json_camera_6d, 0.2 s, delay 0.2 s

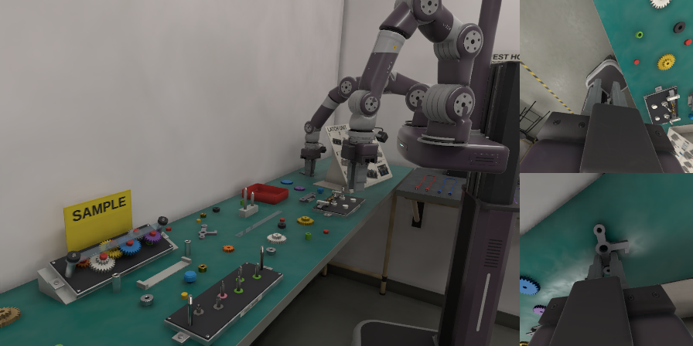R 242 0 1836, -4 97 24, 76 -13 64, 17. L 261 36 1024, -4 97 24, -38 -23 89, 20. Base. Camera 450, 4 -97 -24
{"right": {"position": [0.242, 0.000, 1.836], "rotation": [-0.654, -0.206, 0.728, 0.756, -0.127, 0.643], "gripper": 0.017}, "left": {"position": [0.261, 0.036, 1.024], "rotation": [-0.923, 0.057, -0.382, -0.384, -0.235, 0.893], "gripper": 0.020}, "base": [0.000, 0.000, 0.000]}

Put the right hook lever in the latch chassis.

{"right": {"position": [0.242, -0.005, 1.835], "rotation": [-0.654, -0.208, 0.727, 0.755, -0.126, 0.643], "gripper": 0.011}, "left": {"position": [0.261, 0.036, 1.024], "rotation": [-0.923, 0.058, -0.381, -0.384, -0.235, 0.893], "gripper": 0.020}, "base": [0.000, 0.000, 0.000]}
